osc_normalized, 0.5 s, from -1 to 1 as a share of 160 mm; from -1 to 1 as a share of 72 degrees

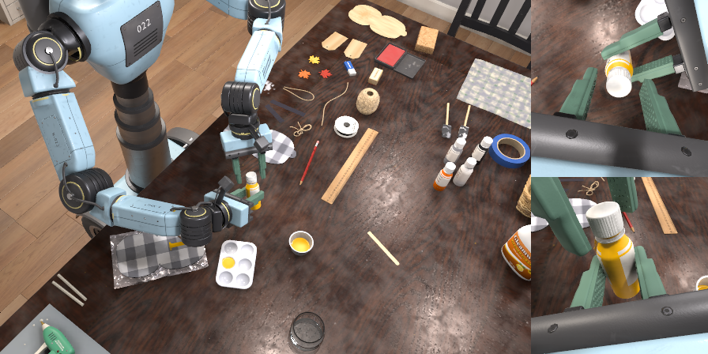R 540 -123 869, 8 91 -41, 96 3 27, 32. L 524 -111 919, 28 -19 -94, -65 -76 -4, 48. Camera 916 -687 1885, -30 50 -81, 82 57 4

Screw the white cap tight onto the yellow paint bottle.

[0.004, -0.037, 0.000, -0.002, 0.007, -0.007, 0.60, -0.038, 0.026, 0.108, -0.006, -0.002, 0.000, 0.12]
